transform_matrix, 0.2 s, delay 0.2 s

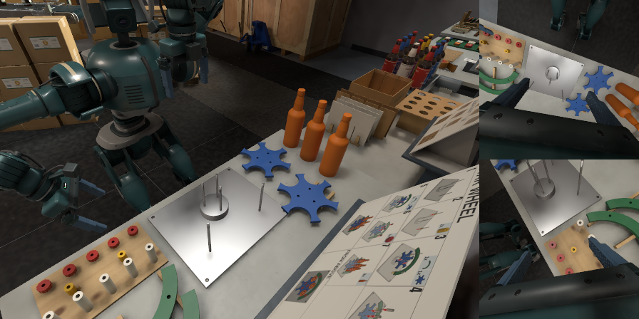R 402 -374 195, 25 50 -83, 89 -45 0, 110. L 414 -56 427, 0 0 -100, 0 100 0, 110. Base. Camera 921 -471 724, -46 60 -65, 77 63 3
right matrix: 0.377 0.891 0.254 0.402 0.740 -0.454 0.496 -0.374 0.558 0.001 -0.830 0.195; gripper: 0.110
left matrix: -1.000 0.000 -0.001 0.414 0.000 1.000 0.001 -0.056 0.001 0.001 -1.000 0.427; gripper: 0.110
base: 0.000 0.000 0.000

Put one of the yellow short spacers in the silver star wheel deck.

right matrix: 0.376 0.891 0.255 0.401 0.740 -0.454 0.496 -0.374 0.557 0.002 -0.830 0.195
left matrix: -1.000 0.000 0.000 0.413 0.000 1.000 0.000 -0.056 0.000 0.000 -1.000 0.427
base: 0.025 -0.025 -0.021
